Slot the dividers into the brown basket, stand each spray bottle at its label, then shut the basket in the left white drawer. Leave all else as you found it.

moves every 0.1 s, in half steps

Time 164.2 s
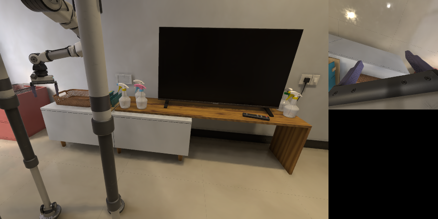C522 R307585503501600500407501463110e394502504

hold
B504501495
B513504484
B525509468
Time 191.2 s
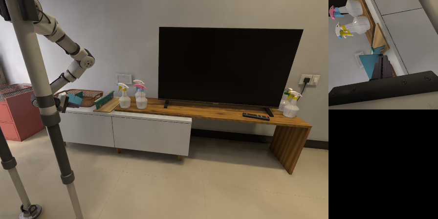C522 R349606513559539571475592470002e382522493

R447526555524478481500e416526496
R447528555523478483500e418528491
R447528557525478484500
R445526554525478486500
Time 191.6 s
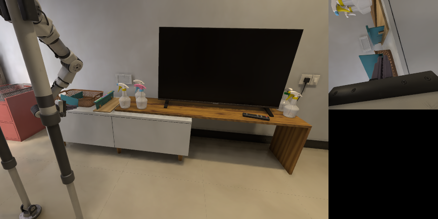C522 R339611524551519584490598483002e364529490

R449524549524480488500e444540462
R456522543521482491500e464546454
R469516531515486493500e479538460
R482512519508490495500e486524474
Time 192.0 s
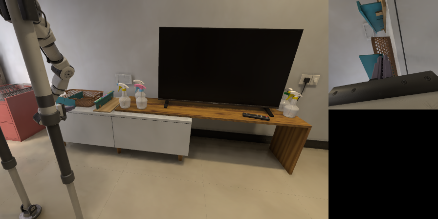C522 R330615533541501591500600499002e355537482

R492506510
R497502503502498501500
hold
hold
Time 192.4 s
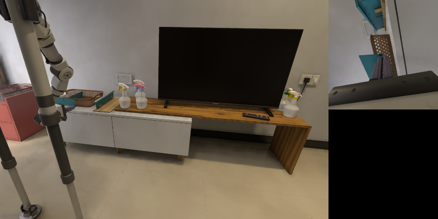C522 R329616534539500592500600500002e354539480

R500506500
R502512501e501514485
R501522498e502524473
R502530501e498530465
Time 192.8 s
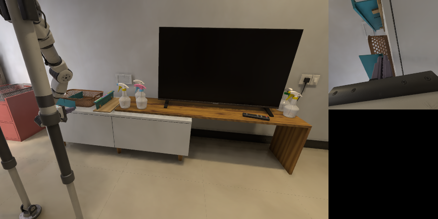C522 R329619534539500592500600500002e354541477

R500532500e490528464
R500526500e490522471
R498516499e493514478
R500508500e499508485
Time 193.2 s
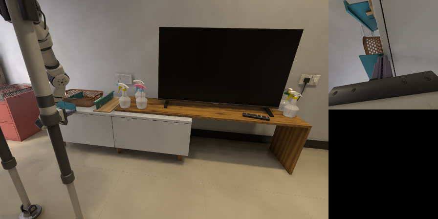C522 R329624534539500592500600500002e352546471

R500504500e500504494
R500502500500500500518
hold
hold
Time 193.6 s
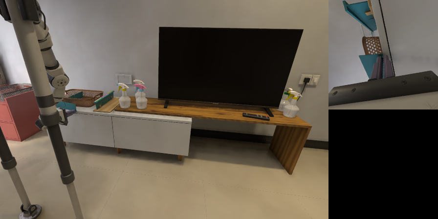C522 R329624534539500592500600500013e352547470

hold
hold
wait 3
R498500493
R495500485e507506492
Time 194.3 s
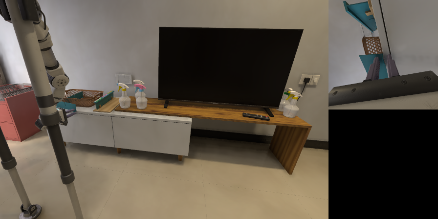C522 R329624533539500592500600500020e352547470

R487496472498500499500e515510489
R483490460e523510489
R483480455493500502500e541506498
R486472456487500506510e563502504
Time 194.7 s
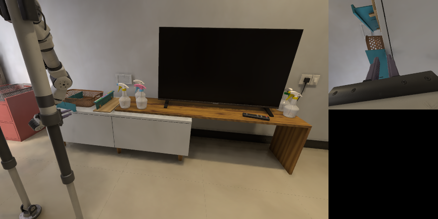C522 R325621524539504592499600496020e357548468

R493464467479500509500e581494511
R498460478472500513500e589488512
R502456484467500513500e590488504
R503454486467500515500e583484501
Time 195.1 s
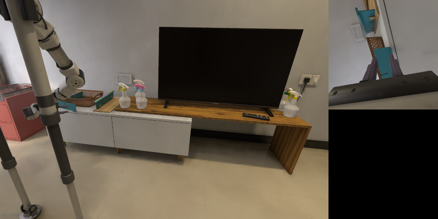C522 R325613519538527588490596475030e376546470

R502456484467500515500
R502456484466500517500
R502458484464500516500
R502458484465500515500
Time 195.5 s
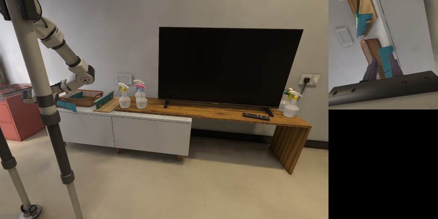C522 R325603516533554578479584451030e390542471

R501460485467500513500
R500462487472500513500
R500472489479502509500
R501484492487502506500
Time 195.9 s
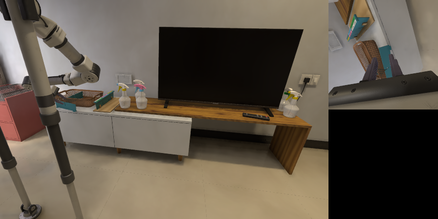C522 R325596513529570566472572436030e398539471

R501494496
hold
R500500500500500500500
hold
B501500500
B509503500
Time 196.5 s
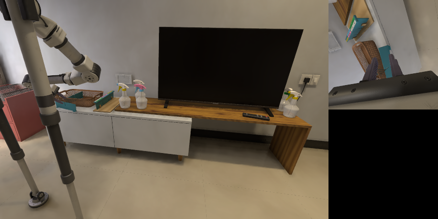C522 R326596513528571565472571435030e398538470

B522508500
B536514500
B547518500
B552520500
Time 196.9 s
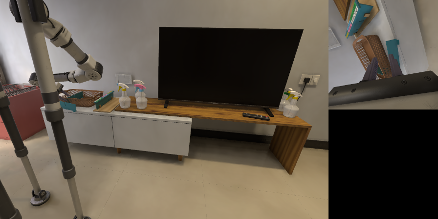C522 R324596527528571565472571435030e397538485

B552520500
B546517500
B535513500
B520508500
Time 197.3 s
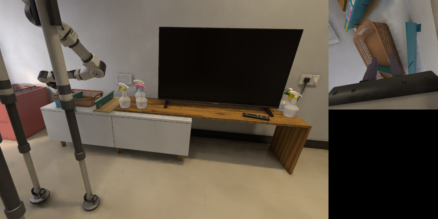C522 R322596550528571565472571435030e395538505

hold
hold
hold
hold
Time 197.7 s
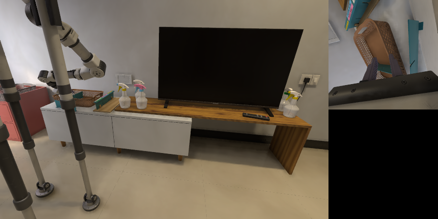C522 R322596550528571565472571435030e394538507

hold
hold
R501500498495500502500
R500502496490500505500
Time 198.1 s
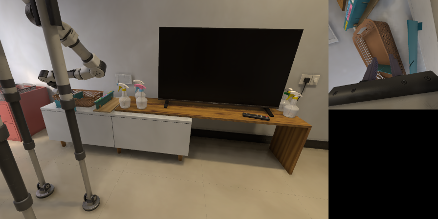C522 R322596550528572564471570434030e395538507

R499502491482500508500
R499504485474500512500
R500502483467502515500
R498502482464502516500
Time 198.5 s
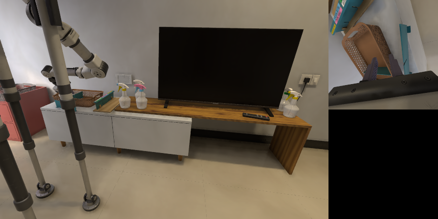C522 R322596547521586547465551422030e398539504

R498502482464500516500
R499502480464500516500
R497502480461500518500
R497502480461502518500
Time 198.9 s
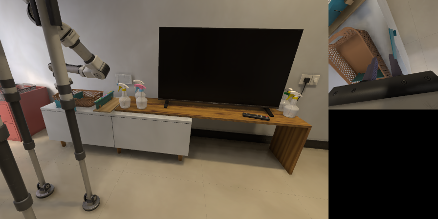C522 R321597542510597521460523411030e401540500

R499500480466502517500
R500498483469500514500
R499498487477500511500
R498500493487500506500
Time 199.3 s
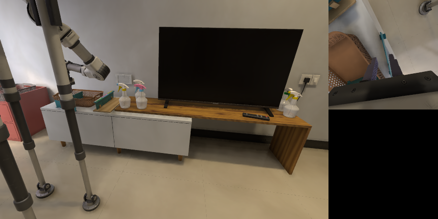C522 R321597539501600503459503409030e401541497

R501500498495500502500
R500500500497500501500
hold
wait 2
R501500498
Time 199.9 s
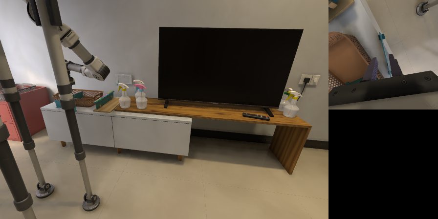C522 R321597539500600500459500409030e401541497

R501502498
hold
hold
hold
R490506503
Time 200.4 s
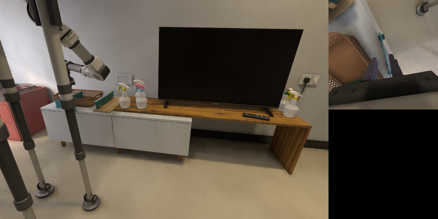C522 R321597539500600500459500409030e401541497

R478514509
R460530517
R449542523
R451552522
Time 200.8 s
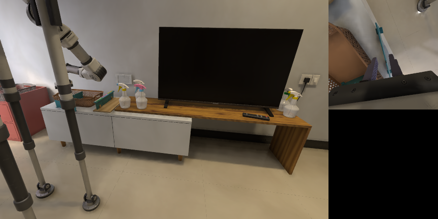C522 R313603542500600500459500409030e394543500

R462556516
R478552509
R490544505502500501484
R497528501
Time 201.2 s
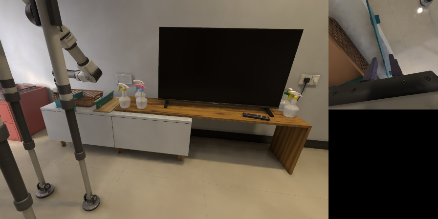C522 R308614544500600500459500409030e387546501

R502516501
hold
hold
hold
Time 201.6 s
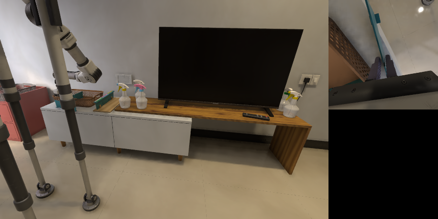C522 R308616544500600500459500409014e387546501

R500500500500500500486
hold
hold
hold
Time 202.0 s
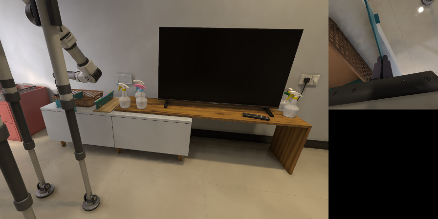C522 R308616544500600500459500409002e387546501

hold
hold
R500492500
R501480498
R501464496500506500500
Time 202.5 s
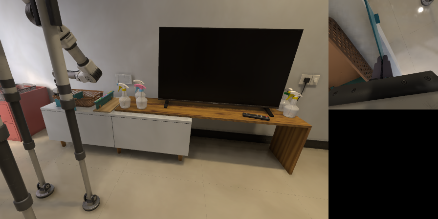C522 R308613544500600500458500409002e388546501

R501450492498514499500
R502440484498522499500e508500495
R504438478500530500500e509504488
R507436477500534500500
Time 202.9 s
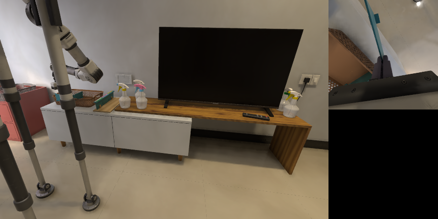C522 R309600540500600500443500418002e389546499

R507438477500538500500
R509446486498538499500
R511458500498538499500
R517472523500538500500
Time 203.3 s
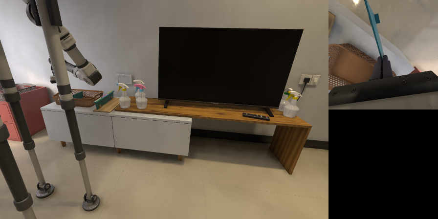C522 R311590539500600500422500437002e388549495

R522486544500538500500
R524496556500538500500
R526498561500538500500
R527498566500538500500
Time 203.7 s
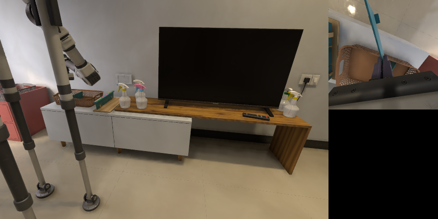C522 R316588551500600499408500462002e386549496

R527500566500538500500
R525500565502538501500
R527498566503538499500e496486526
R527498566502538501500e499482532
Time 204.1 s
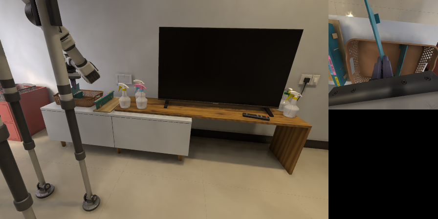C522 R322588565500600500401500489002e384547501

R526500563500538500500
R523500558500534500500
R519498552502530501500
R516498538502522501500
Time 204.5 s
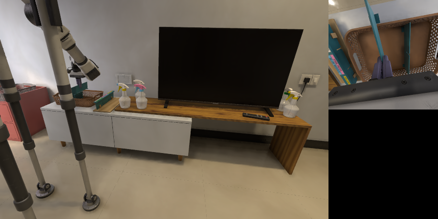C522 R326588576500600500401500511002e383544507

R511500523500514500500
R504500512500508500500
hold
hold
hold
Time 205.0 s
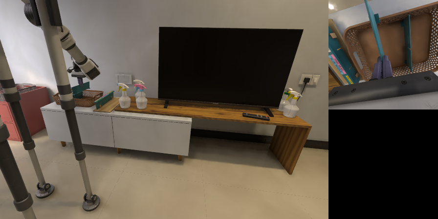C522 R327588579500600500402500518002e382543508

R502506505
R504516512
R507530522
R510542529
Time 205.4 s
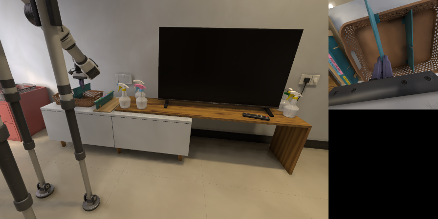C522 R328593582500600500402500518002e382542509

R509558527
R507568520
R503574510e489502500
R500570504e490502498
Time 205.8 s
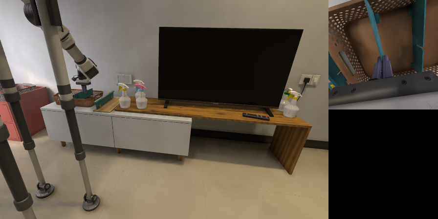C522 R330608586500600500402500518002e379542510

R500556500e490504498
R498540499500500500520
R500524500
R500514500
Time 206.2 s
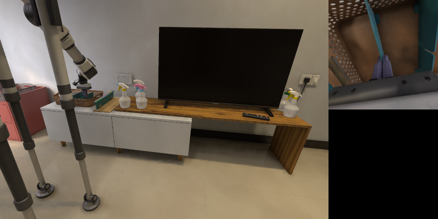C522 R330615586500600500402500518007e377542510

hold
hold
hold
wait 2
R500490500
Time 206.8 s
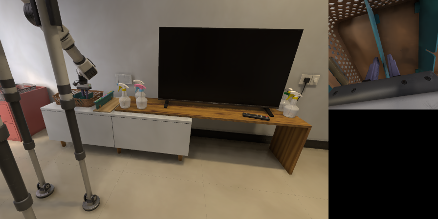C522 R329616586500600500402500518022e377543510

R503476499
R515460493
R532450482500498500530
R552448468
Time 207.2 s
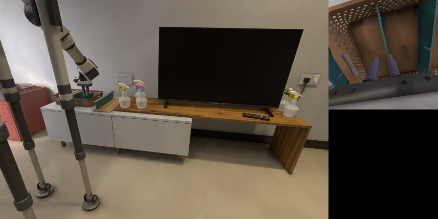C522 R334607583500600500401500517022e381544508

R572452456e549522444
R587456449e551522432
R595458446e544522427
R596464442500498500500e535522423
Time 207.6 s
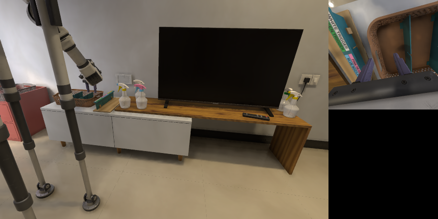C522 R352597573499600500401499517052e391549494

R596470442e530518426
R591478446
R582486452
R561494463
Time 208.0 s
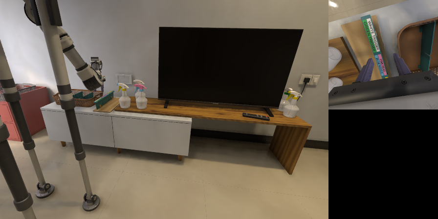C522 R370592562499600501401499516052e395552478

R539500476
R519502490499498497500
hold
R501500498498500499500
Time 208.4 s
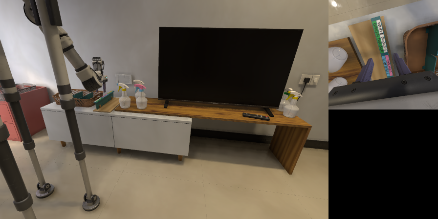C522 R374592560500600501401500515052e396553474

hold
R500500500
R499502502
R501506513
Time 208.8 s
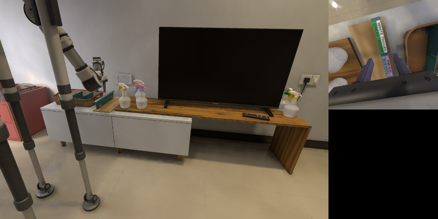C522 R374593560500600500401500516052e396553475

R503512527
R506524547
R509534561
R508546559502498501500e511478549
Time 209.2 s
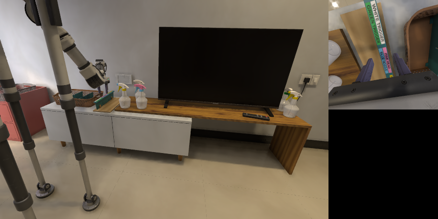C522 R375599571500600499401500516052e398550483

R506552547
R505550527
R502542511500500500485
R501530503
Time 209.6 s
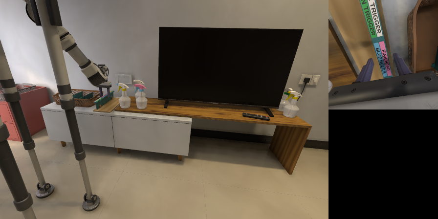C522 R376608575500600499401500515052e398548488

R500518500
hold
R500502500
hold
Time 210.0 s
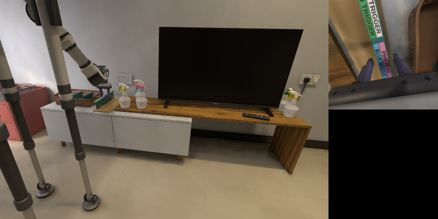C522 R376610576500600500401500515052e397548488

hold
R500500500500500500460
R500500500500500500463
hold
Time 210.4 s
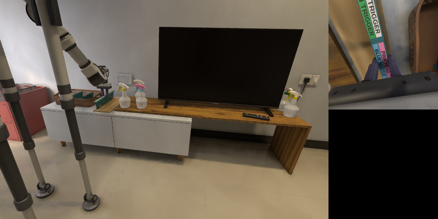C522 R376610576500600500401500515025e397548488

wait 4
R500492500
R500484500
R500470500
R500458500500498500500
